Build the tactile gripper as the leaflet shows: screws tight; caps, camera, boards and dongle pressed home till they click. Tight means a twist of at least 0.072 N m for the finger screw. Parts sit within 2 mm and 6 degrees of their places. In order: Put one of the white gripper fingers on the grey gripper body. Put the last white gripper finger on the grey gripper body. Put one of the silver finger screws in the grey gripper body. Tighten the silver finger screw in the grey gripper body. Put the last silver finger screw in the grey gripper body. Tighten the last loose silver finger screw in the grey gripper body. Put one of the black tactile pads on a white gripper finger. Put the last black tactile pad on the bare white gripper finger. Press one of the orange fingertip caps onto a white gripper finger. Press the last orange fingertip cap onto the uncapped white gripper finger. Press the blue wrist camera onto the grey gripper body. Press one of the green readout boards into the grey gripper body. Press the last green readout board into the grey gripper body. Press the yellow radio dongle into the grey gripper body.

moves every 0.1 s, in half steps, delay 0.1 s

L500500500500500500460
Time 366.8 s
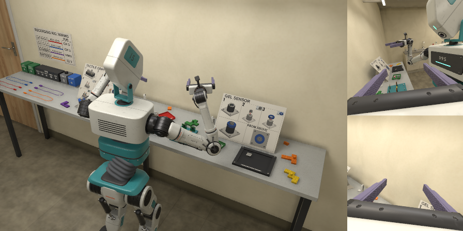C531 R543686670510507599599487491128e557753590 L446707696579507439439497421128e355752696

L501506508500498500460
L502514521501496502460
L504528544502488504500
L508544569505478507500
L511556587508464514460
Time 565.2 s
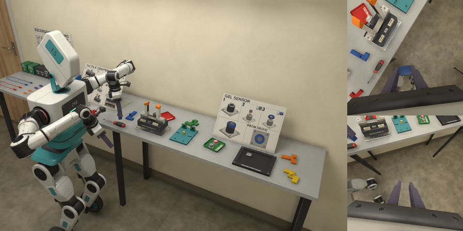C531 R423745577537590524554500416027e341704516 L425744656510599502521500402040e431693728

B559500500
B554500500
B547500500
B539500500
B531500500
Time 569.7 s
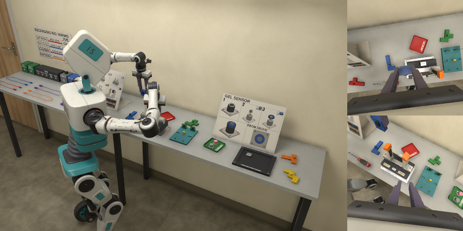C531 R476745664505590543599500488027e471704562 L456734721507599514588501453040e388686749

L591506468497502499500
L573520451496502502500
L550534444496500502500
L527550456496500500500
L510560472
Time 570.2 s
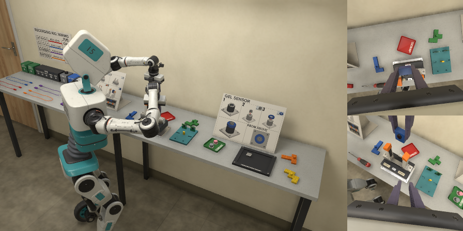C531 R476745664505590543599500488027e471704562 L472741710505599511588501452040e402689735

L501566487
L499566494498500501500
L498556496
L499542498
L499522498
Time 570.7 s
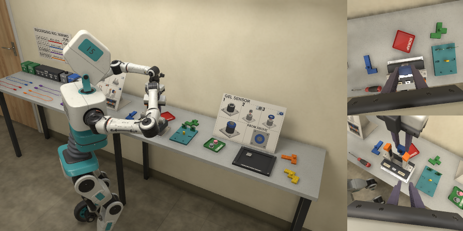C531 R476745664505590544599500488027e471704562 L472757708505599509588500452040e403697738

hold
hold
L500500500
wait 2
L497506499
L496514500
L497518499
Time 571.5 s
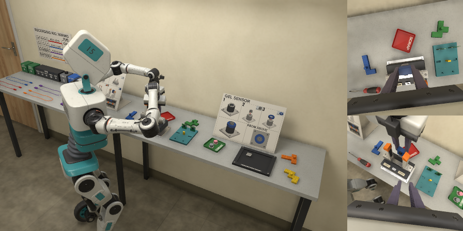C531 R476745664505590544599500488027e471704562 L472760708505599509588500452040e403698739

L500518500
L500518500
L500514500499500498500
hold
L500514500
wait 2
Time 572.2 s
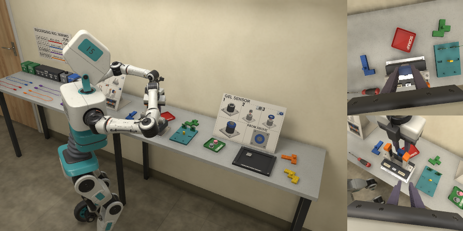C531 R476745664505590544599500488027e471704562 L472762708505599509588500452040e403699739

L500510500
L500504500
L500500500
L500496500
hold
hold
L500496500500500500515
L500496500500500500508
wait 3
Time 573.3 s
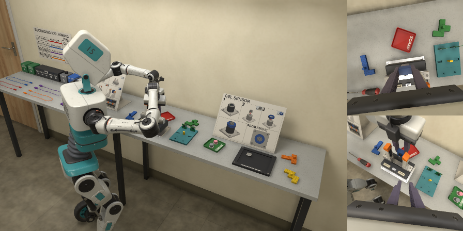C531 R476745664505590544599500488027e471704562 L472761708505599509588500452049e403699739

hold
R506504504500500500524 L500494500
R518510512 L500478500
R538520527500504500500 L500456500
R557530543502508499500 L498440501
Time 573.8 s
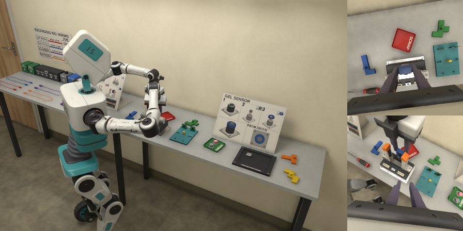C531 R478747666505590543599500488050e472705565 L472758708505599509588500452048e403696738

R570536551502512499500 L498430501
R571536548504516498500 L500426500
R567532545504518498500 L494428511504500498500
R564530542504518498500 L481436532507500497500
R563532545504520498500 L467448555512500493500
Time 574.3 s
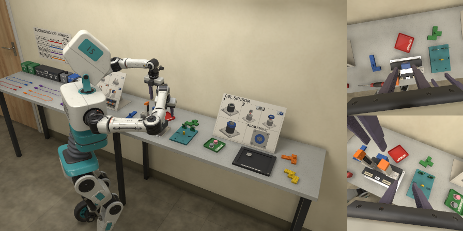C531 R497756678511589544597500475051e476709577 L471739710506599511588500452048e400687737

R569536549506522498500e506510545 L457460573519500490500
R571542550506522498500 L452474575523500488500
R568544547505520496500 L455486567521500489500e441480545
R559544540503518497500 L458492559520500491500
R549544533503514497500 L458496555517500493500
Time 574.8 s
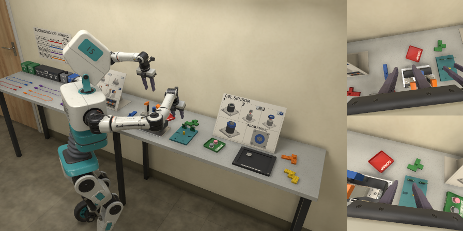C531 R514767691520588544591500458051e477713591 L459731728517595528587499451048e385682749

R540550527503508497500 L459498552515500494500
R528558521502506499500 L459498552511498495500
R517556510502504499500 L461498547507498497500
R508546503 L469500539
R501528502 L480500524
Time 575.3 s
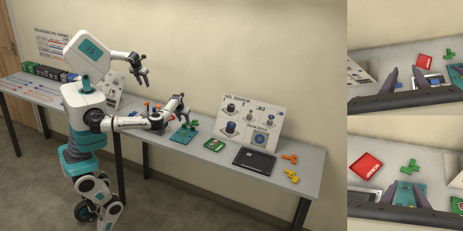C531 R523781696523587544588500452051e477720597 L449730742522590538588499452048e372683758

R500512500
R500502500
hold
L500500500
hold
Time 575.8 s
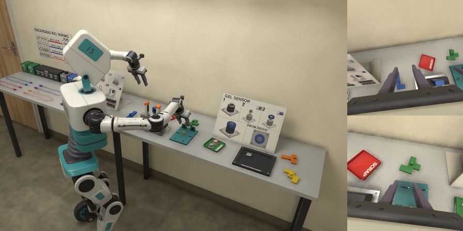C531 R523784696524587544588500452051e477721597 L447730744521590538588500452048e371683759

hold
R500506500
R499512498500500500460
R499510498500500500460
R500504500500500500460
R500500500500500500460
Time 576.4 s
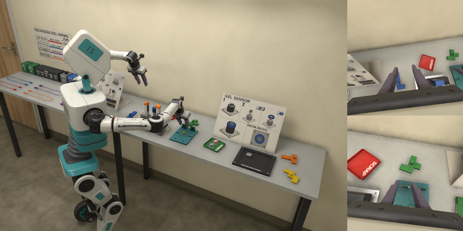C531 R523785696524587544588500452037e477721597 L447730744521590538588500452048e371683759

R500500500500500500490
R500500500500500500490
R500500500500500500490
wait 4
R500488500
R497470499
R486448497
R473432492498500501500
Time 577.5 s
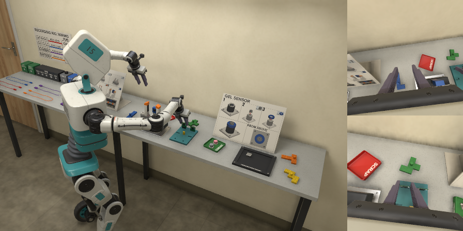C531 R521779696524586544588500452037e477719596 L447730744521590538588500452048e371683759

R456426479496500502500
R442428466
R432436453497500503500
R429442446e495464441
R427450442e492468440
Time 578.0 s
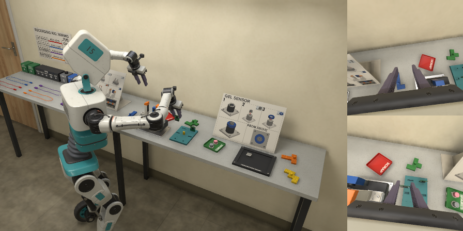C531 R506760686524587543588500452037e477709584 L447730744521590538588500452048e371683759

R424456439496500502500e489474439
R422462440e487476445
R419466443
R412472451
R405476462
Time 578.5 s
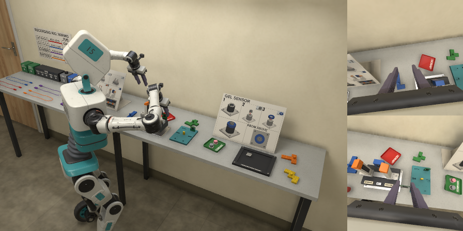C531 R484750671524588542588499452037e473703569 L447730744521590538588500452048e371684759

R401484488
R400494515
R409506546501500502500
R424516567e508476590
R439526581503498501500
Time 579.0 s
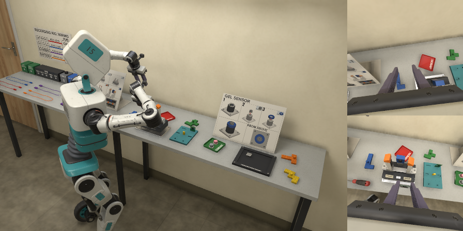C531 R459749678524588541587500451037e474697582 L447730744521590538588500452048e371684759

R452532586504498498500
R465546576
R478556560504500498500
R489552535
R497540514
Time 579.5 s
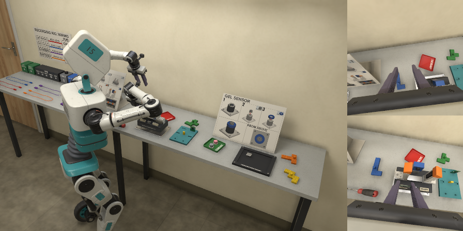C531 R451762695525587543588499452037e474700603 L447730744521590538588500452048e371684759

R501522502
hold
hold
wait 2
R500506500
R499512498501500502500
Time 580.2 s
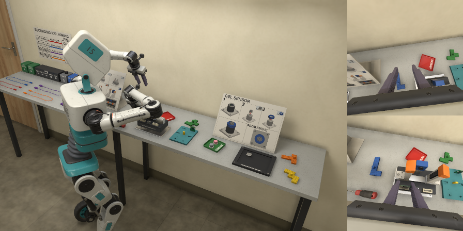C531 R451764696524587544588500452037e475702603 L447730744521590538588500452048e371684759

R499518498
R500518500
R500516500
R500512500e499498503
R500512500
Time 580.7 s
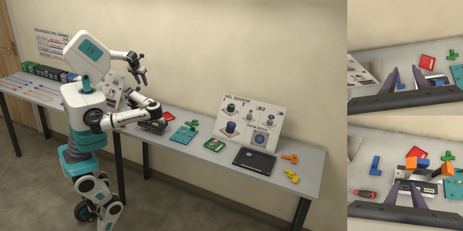C531 R451768695524586544588500452037e475703603 L447730744521590538588500452048e371683759

hold
hold
hold
R500504500
R500498500
R500496500
